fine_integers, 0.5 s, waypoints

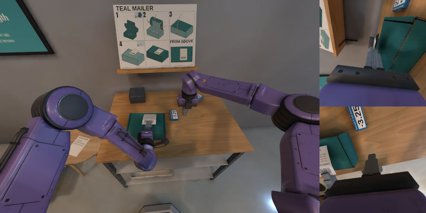R 565 -182 163, 0 0 -100, -9 -100 0, 0. L 530 18 132, 98 -8 -17, -17 2 -98, 0. Base. Head -5 45. Camera 131 -8 664, 70 -6 -71, -8 -100 0
56526,-18160,16253,31366,-1370,2,0,53034,1813,13228,-12885,14059,-11772,37,0,0,0,-830,7888

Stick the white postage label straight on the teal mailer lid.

60705,-4708,14688,31372,-1370,24,30,52923,1890,9503,-12856,14108,-11812,0,4,0,3,-799,7889
